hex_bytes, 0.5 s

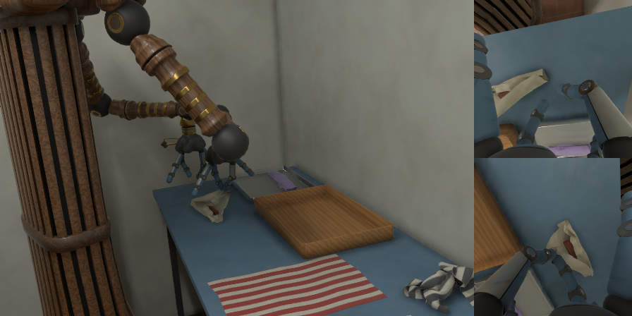R -95 597 1786, -1 100 0, -68 -1 74, 0, tips 0 -5 175, 146 0 157, -1 14 178, -146 0 158. L -235 597 1995, 0 100 0, -79 0 61, 30, tips 0 25 179, 146 0 158, 0 -25 179, -146 0 157. Base. Camera 725, -2 26 97, 100 8 0

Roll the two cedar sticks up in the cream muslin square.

7618128547FF807831FFF800800800800800800800800800800800800800800800800800800D87800800800800800800800800800800800800800800800
